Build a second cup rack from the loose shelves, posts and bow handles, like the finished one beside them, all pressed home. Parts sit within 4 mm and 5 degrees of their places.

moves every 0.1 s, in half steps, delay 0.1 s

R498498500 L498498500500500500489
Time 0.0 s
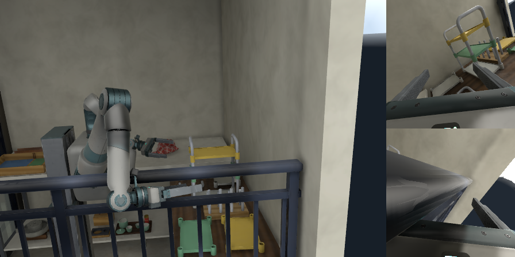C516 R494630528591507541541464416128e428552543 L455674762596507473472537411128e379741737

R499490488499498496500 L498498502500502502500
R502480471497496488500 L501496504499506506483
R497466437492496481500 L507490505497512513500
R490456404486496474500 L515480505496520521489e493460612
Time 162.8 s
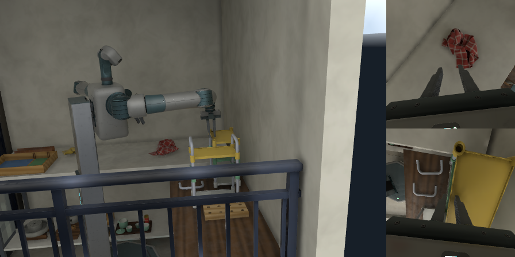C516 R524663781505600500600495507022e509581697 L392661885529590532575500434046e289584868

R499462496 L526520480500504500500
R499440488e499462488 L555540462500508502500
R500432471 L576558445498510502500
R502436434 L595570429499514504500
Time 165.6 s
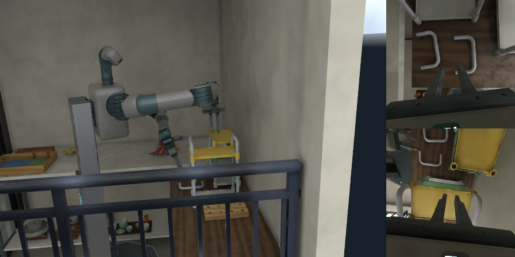C516 R527640726505600500600495507022e506567643 L473715765533594507517501402038e432632841

L567554383498516498500e550534391
L555552413498512498500
L539548445498508498500
L521532473
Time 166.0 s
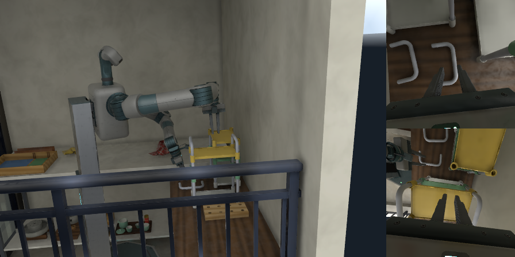C516 R527640726505600501600495507022e506567643 L482724749534594504510500401038e439637826

hold
hold
L498500500
hold
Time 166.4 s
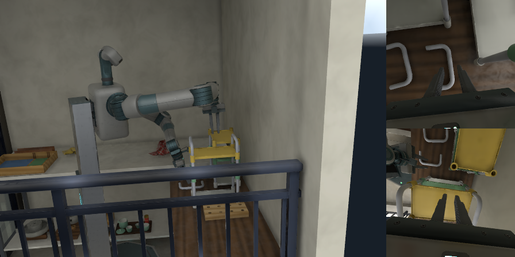C516 R527640726505600501600495507022e506567643 L484726748534594503509500400038e439638824

hold
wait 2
R495496505 L497498503
hold
hold
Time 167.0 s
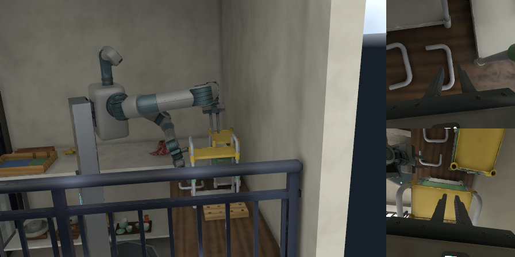C516 R527640727505600501600495507022e506567643 L484726748534594503509500400038e439638824

hold
hold
L502508502
L507522503
L515544503
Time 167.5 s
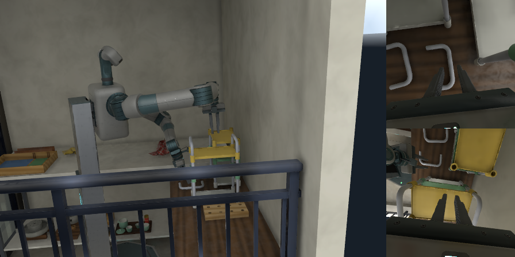C516 R527640727505600501600495507022e506567643 L484727749534594503509500400038e438638824

L519558502
L519558502
L515546503e498516480
L509528502
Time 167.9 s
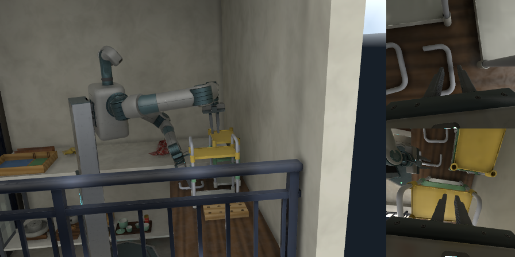C516 R527640727505600501600495507022e506567643 L487735749534594503509500400038e437643821

hold
hold
hold
hold
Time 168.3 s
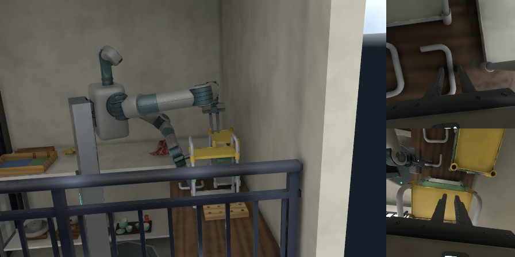C516 R527640727505600501600495507022e506567643 L488738749534594503509500400038e437643821

L498498500500500500462
hold
hold
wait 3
L498482500
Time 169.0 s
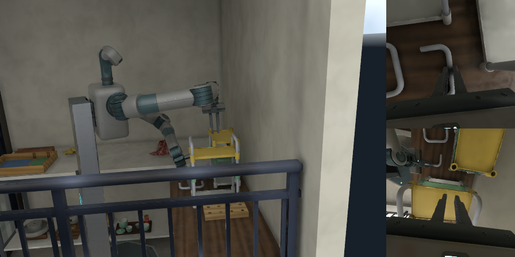C516 R527640727505600501600495507022e506567643 L488738749534594503509500400015e437643820

L498464500
L500432500493500497500
R496498501 L500406498487500495500
L501380496478498490500e496452568
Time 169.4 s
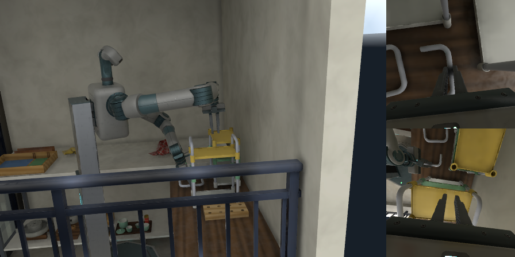C516 R527640727505600501600495507022e506567643 L488730749535594501510497400015e438639824

L503362493469498488500e488448578
L506352491463498488500e482446586
L508348490458498486500e472450588
L510346490456498487500e467454585
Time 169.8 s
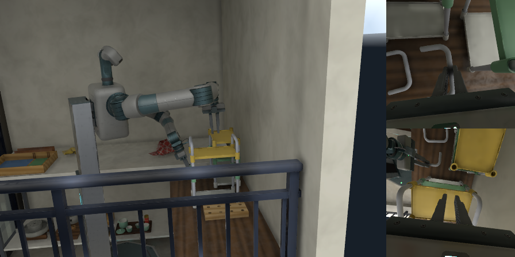C516 R527640727505600501600495507022e506567643 L489709747541590485510479403015e436631837

L512344489454498487500e462456582
L512344489452498488500e459458578
L514342491450498488500e457460575
L515344493448498489500e454462571
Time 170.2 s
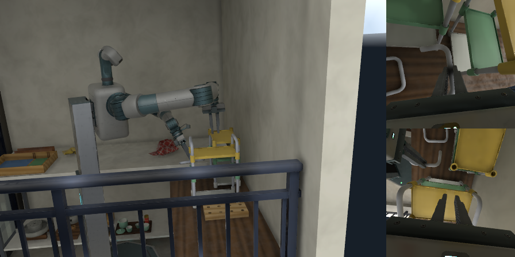C516 R527640727505600501600495507022e506567643 L491685746546581464509455411015e430625849

L518346496448500489500e453464565
L520346500449502490500e456462561
L525348501449502490500e458464554
L531350503449502492500e465464546
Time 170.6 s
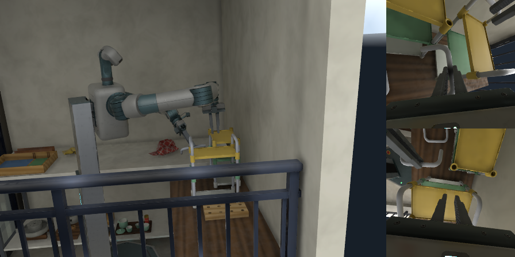C516 R527640727505600501600495507022e506567643 L494664745550568446507435424015e425620857

L542354507449504492500e473458538
L557362508448504495500e484456530
L574370511448506495500e497464515
L597384512448506497500e509502492
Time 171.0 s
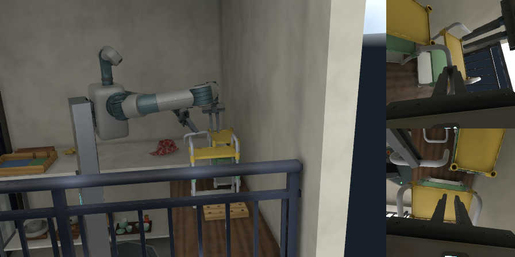C516 R526640727505600501600495507022e506567643 L503640746550547427503415448015e420612864

L614402515450506496500e521546465
L628424516450506496500e531588436
L636444516453506498500e543610407
L639466517453508498500e555614382
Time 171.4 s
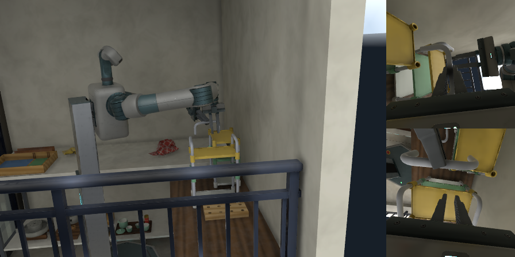C516 R527640727505600500600495507022e506567643 L519628748547529417502405468015e423617860

L634488516454508497500e563604364
L616522514459508499500e558592361
L590548511463508498500e550574369
L555562507e532556399
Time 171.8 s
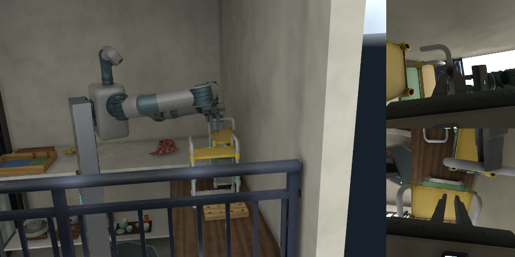C516 R527640727505600500600495507022e506567643 L542628751542506410500400493015e433636837

L523558503485502499500e516538433
L504540499e505522464
Le503508483
hold
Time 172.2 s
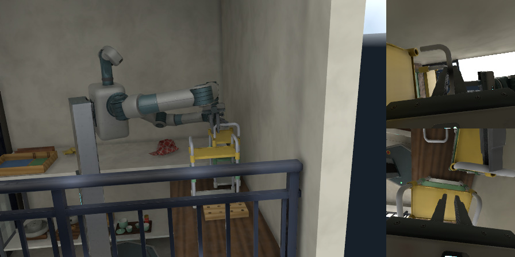C516 R527640727505600501600495507022e506567643 L546636751541500409500400500015e434641829

hold
hold
hold
hold
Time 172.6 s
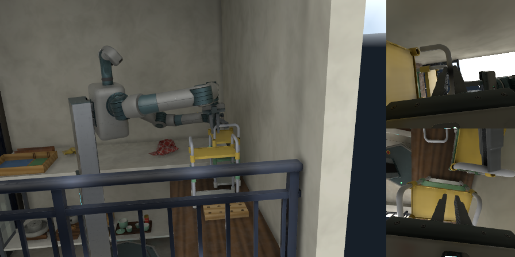C516 R527640727505600501600495507022e506567643 L546636751541500409500400500015e434641829

hold
L494496501
L494496501
L494496501
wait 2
L494506499500502500500
L491516498500504500500
L491526498
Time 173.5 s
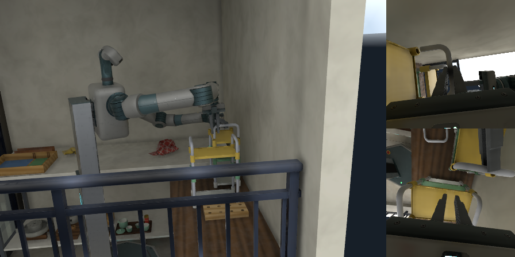C516 R527640727505600501600495507022e506567643 L545636751541501409500400499015e434641829

L494530499
L494534501
L496534501
L496532501
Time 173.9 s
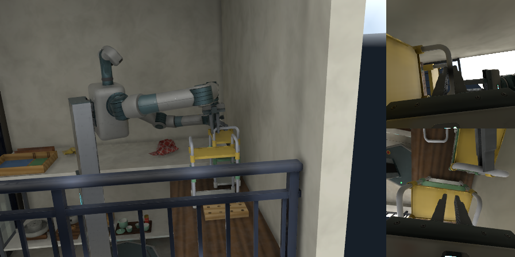C516 R527640727505600501600495507022e506567643 L545641750540500408500400500015e434643827

L496528501
L496524501
hold
hold
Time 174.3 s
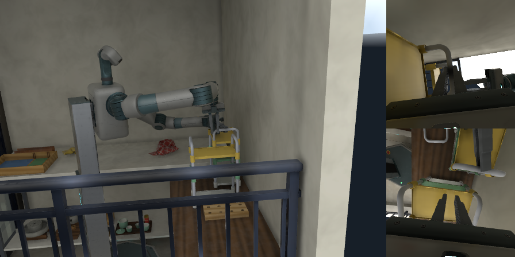C516 R526640727505600501600495507022e506567643 L545643751540498408499400501015e434644825

hold
hold
hold
L498530500
L498534500
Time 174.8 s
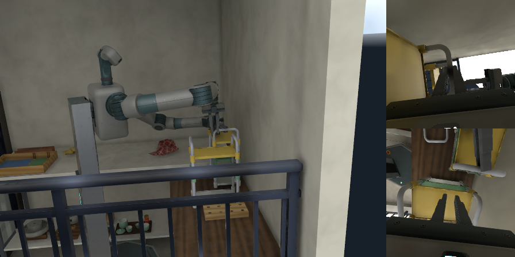C516 R526640727505600500600495507022e506567643 L545643751540497408499400502015e434644825

hold
hold
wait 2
L496514501
L496500501509500502521
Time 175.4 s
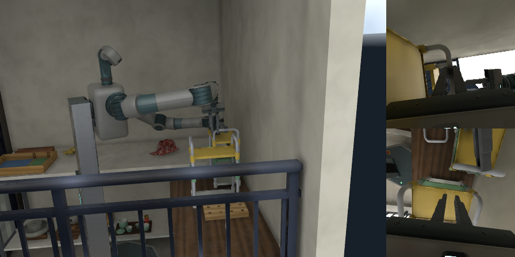C516 R526640727505600501600495507022e506567644 L545643750540497408499400503015e434645824

L496496501
hold
hold
hold
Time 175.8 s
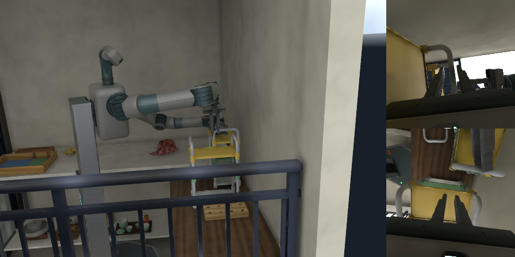C516 R527640727505600500600495507022e506567643 L545643750540500408500400500036e434644827

hold
hold
hold
hold
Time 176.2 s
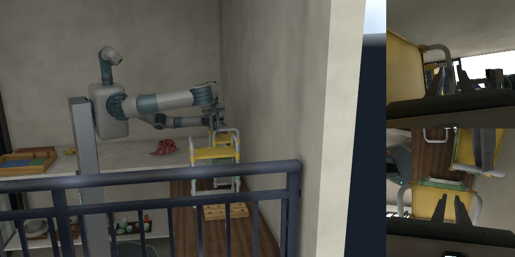C516 R526640727505600501600495507022e506567643 L545643750540501408500400499036e434643827

hold
L496498501
hold
hold
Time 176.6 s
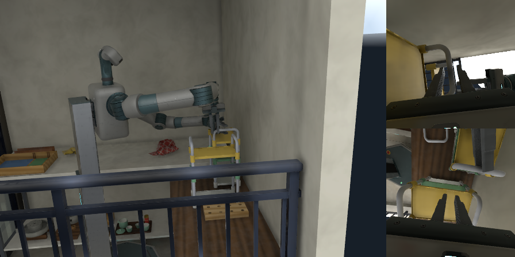C516 R527640727505600501600495507022e506567643 L545643750540501408500400499036e434643827

hold
L491498516
L482496532
L465496555506498499500
L445494567514494499500
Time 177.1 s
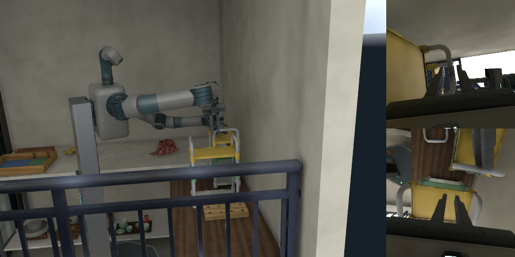C516 R527640727505600501600495507022e506567643 L543643754540501408500400499036e432644829

L419496562524490499500
L397498546534486497500
L386514531540484497500
L384532523544482497500
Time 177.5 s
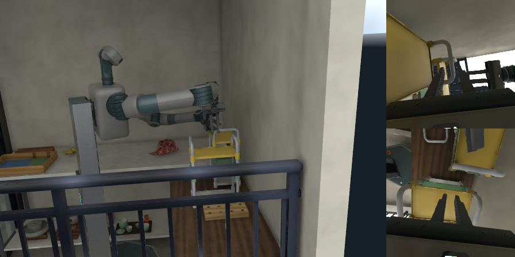C516 R527640727505600501600495507022e506567643 L533643762545513412500401486036e422643843

L393554525547484498500
L406572530547484498500
L420584536547486500500e452438570
L430592537547486500500
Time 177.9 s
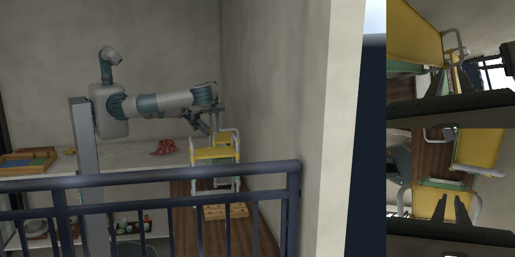C516 R526640727505600501600495507022e506567643 L516653767555535424501409459036e407630865

L436596536547488502500
L442598535549488502500
L446598534550488504500
L450600535550488504500
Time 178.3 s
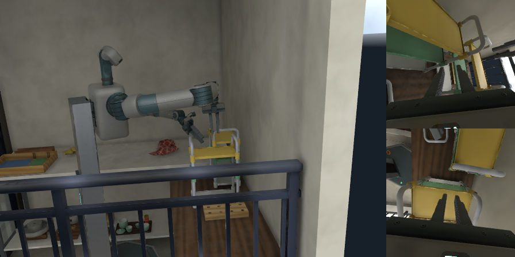C516 R526640727505600500600495507022e506567643 L507667772558551437505421439036e403628869

L454600532550490506500e491530488
L453602530550490506500e498532482
L455602528551490508500e508532478
L453606527551492508500e510538471
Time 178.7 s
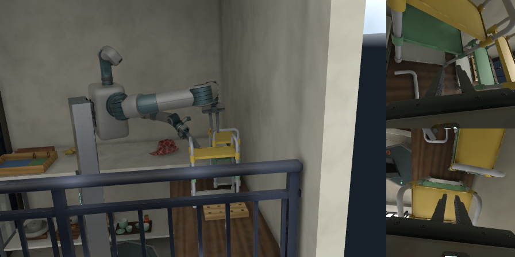C516 R526640727505600500600495507022e506567643 L500683777560567456510440421036e400633867

L453604527551492510500e515540466
L450606525549494510500e518540461
L451612527550492512500e520542459
L453616530550494514500
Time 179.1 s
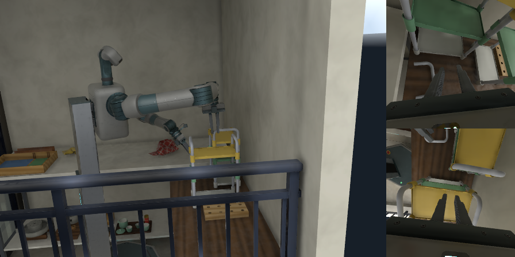C516 R526640727505600500600495507022e506567643 L492702782557580481517466407036e402641862

L460620531548494514500
L470620531546494515500
L483604526537496512500e531538446
L496580519529496510500
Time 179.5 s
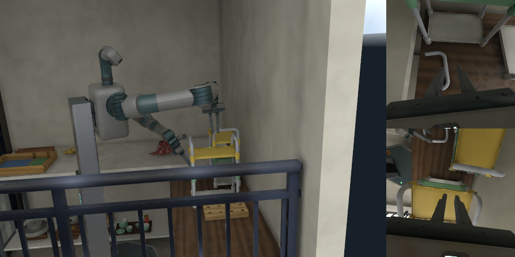C516 R527640727505600500600495507022e506567643 L487721786551586504521492403036e405649853

L503546514518498506500
hold
L499506504
hold
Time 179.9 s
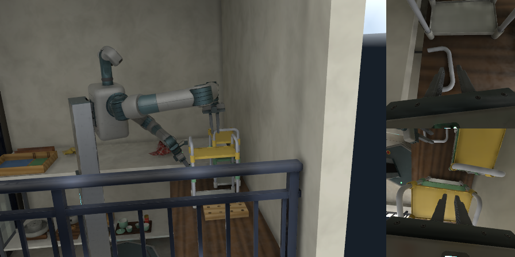C516 R527640727505600500600495507022e506567643 L488727788549587511522500402036e408650850

hold
hold
hold
L500500498
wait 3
L502508502
L509520502
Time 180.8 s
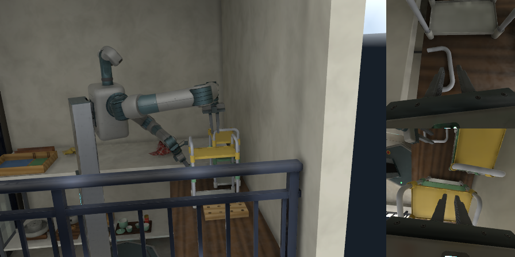C516 R527640727505600501600495507022e506567643 L488727788549587511522500402036e408650849

L520540506
L528552508
L528552508
L524542507
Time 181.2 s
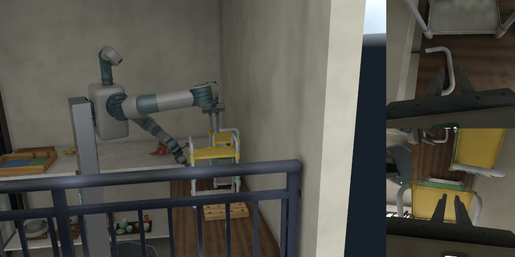C516 R527640727505600500600495507022e506567643 L490732788549587511522500402036e409652847

L513524503
hold
L500502502
hold
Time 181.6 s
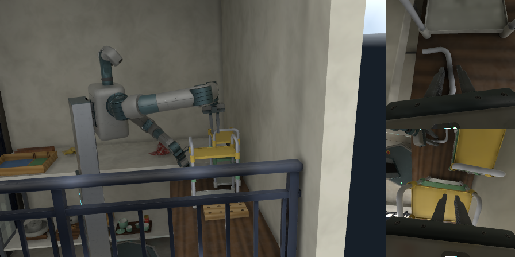C516 R527640727505600501600495507022e506567643 L494737789549587511522500402036e409654845

L498500500500500500464
hold
hold
L498498500
hold
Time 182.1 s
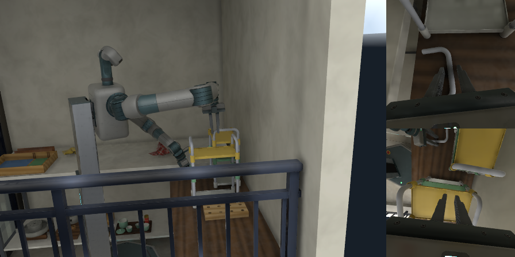C516 R527640727505600501600495507022e506567643 L494738789549587511522500402021e409654845

hold
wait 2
L498482500e507488505
L498464500e509480512
L500432500496500499500e508468527
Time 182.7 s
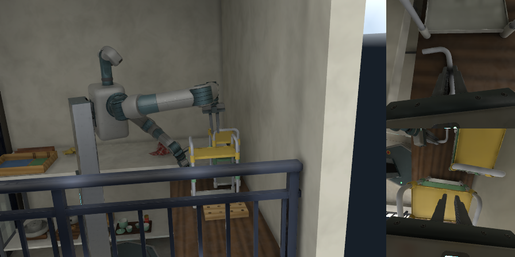C516 R527640727505600501600495507022e506567643 L494737789549587511522500402015e410653845

L500404500489500498500e503458540
L504378499479502496500e494444557
L505360497468502495500e484436569
L505350497462504494500e477430574
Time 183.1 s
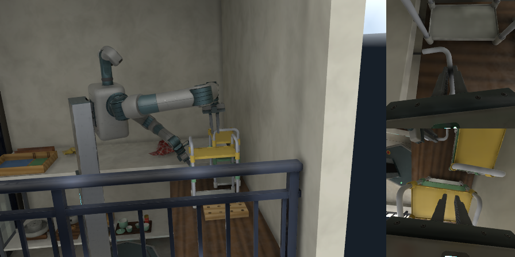C516 R527640727505600501600495507022e506567643 L494725789549587507522495403015e410648850

L507346494458504493500e471430574
L504344491456504493500e468430568
L503342487454504494500e465432565
L501340484451504492500e462436559
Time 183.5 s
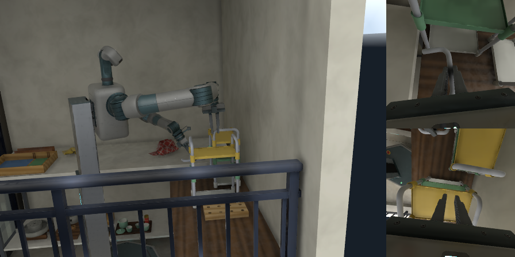C516 R527640727505600501600495507022e506567643 L495702788552585488520474405015e406637862

L498340482449506492500e461440555
L496340482449506490500e456444552
L495342485447504491500e457446546
L498342492447504491500
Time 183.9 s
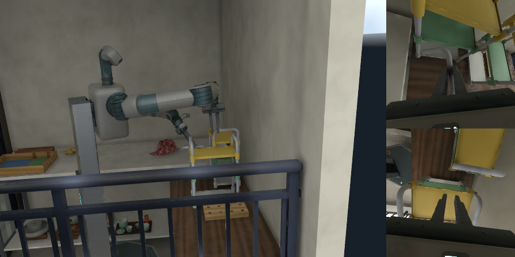C516 R526640727505600500600495507022e506567643 L496678786554576465516450415015e400628871

L502344502447504493500
L514346516449506490500
L527352529449504490500
L548362543449504490500
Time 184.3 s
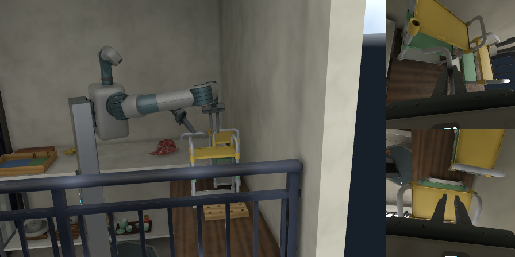C516 R526640727505600501600495507022e506567643 L496651786556559442512425435015e392619878

L567378555447504491500
L590400565449504492500
L604422568449504490500
L617444569451502490500
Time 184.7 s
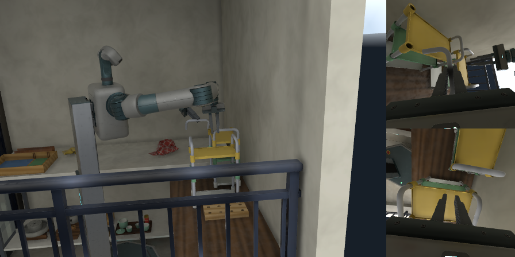C516 R526640727505600500600495507022e506567643 L505635793556542429508411454015e392619878

L623462570451502492500
L625480569453502492500
L622494566458502493500
L610516556462502494500
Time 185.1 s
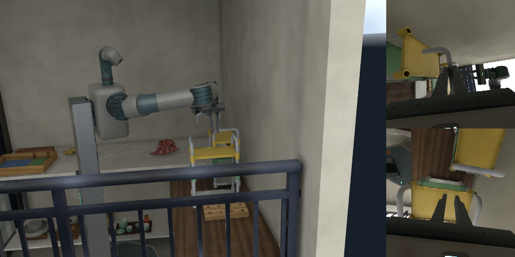C516 R527640727505600500600495507022e506567643 L527627806556517419503402482015e408630865

L594534545466502495500
L561546528477500497500
L531550512
L509538502
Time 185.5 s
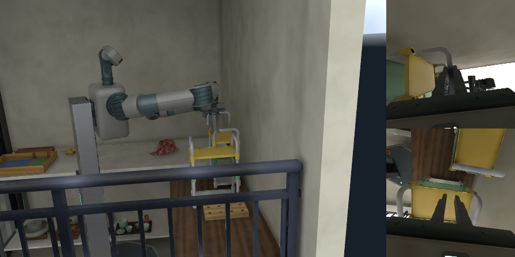C516 R527640727505600500600495507022e506567643 L542632813555501416500400499015e421633853

hold
hold
hold
L497498497
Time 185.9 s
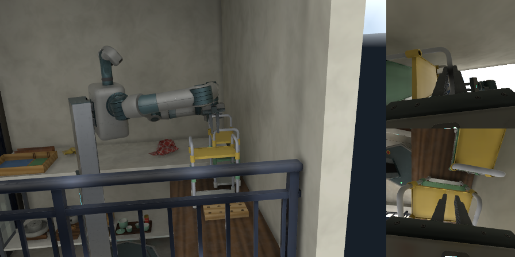C516 R526640727505600500600495507022e506567643 L542636814555500417500400500015e421634852

hold
hold
L495504497498502498500
L495512497497502497500
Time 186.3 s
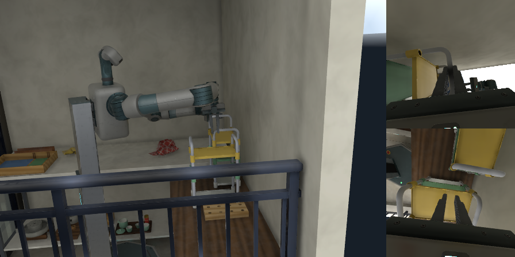C516 R527640727505600500600495507022e506567643 L542636813555501417500400500015e421634852

L497520497
L497526497
L498528498
L496530499
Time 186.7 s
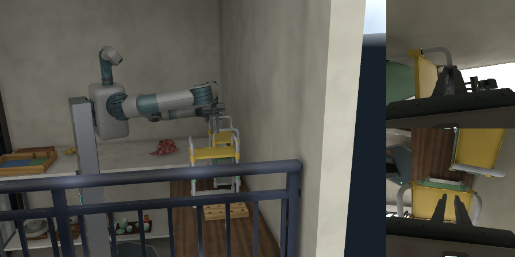C516 R527640727505600500600495507022e506567643 L542639813554498416499400501015e422636849

L496536499
L498532498
L498526498
L498530498
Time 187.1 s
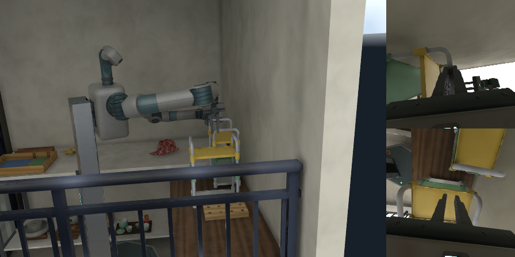C516 R526640727505600500600495507022e506567643 L542643813554498416499400502015e423637848

L498532498
hold
hold
hold
